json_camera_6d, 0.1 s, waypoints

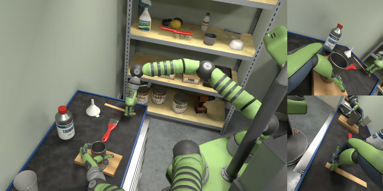R -71 97 1437, -5 69 72, -36 66 -66, 14, tips 15 26 147, 23 55 144, 6 55 144. L -199 261 1149, 28 -15 95, 90 38 -20, 92, tips 15 14 144, 23 -92 144, 6 -94 144. Camera 1025, 9 -76 -65
{"right": {"position": [-0.071, 0.097, 1.437], "rotation": [0.932, 0.290, -0.216, -0.358, 0.662, -0.658], "gripper": 0.014, "thumb": [0.015, 0.026, 0.147], "index": [0.023, 0.055, 0.144], "middle": [0.006, 0.055, 0.144]}, "left": {"position": [-0.199, 0.261, 1.149], "rotation": [0.329, -0.913, -0.242, 0.903, 0.380, -0.202], "gripper": 0.092, "thumb": [0.015, 0.014, 0.144], "index": [0.023, -0.092, 0.144], "middle": [0.006, -0.094, 0.144]}}

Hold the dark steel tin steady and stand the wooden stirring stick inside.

{"right": {"position": [-0.071, 0.097, 1.438], "rotation": [0.935, 0.285, -0.211, -0.351, 0.658, -0.666], "gripper": 0.014, "thumb": [0.015, 0.027, 0.147], "index": [0.023, 0.055, 0.144], "middle": [0.006, 0.055, 0.144]}, "left": {"position": [-0.199, 0.262, 1.149], "rotation": [0.330, -0.913, -0.239, 0.903, 0.379, -0.203], "gripper": 0.099, "thumb": [0.015, 0.016, 0.143], "index": [0.023, -0.097, 0.144], "middle": [0.006, -0.097, 0.144]}}
